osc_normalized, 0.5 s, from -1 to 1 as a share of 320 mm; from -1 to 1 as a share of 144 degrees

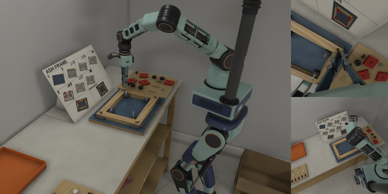R 528 174 77, 0 0 -100, 87 -48 0, 13. Base. Camera -371 1191 772, 51 -70 -50, -80 -61 4

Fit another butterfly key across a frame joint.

[0.006, 0.026, -0.034, 0.000, 0.000, 0.000, 0.90, 0.000, 0.000, 0.000]
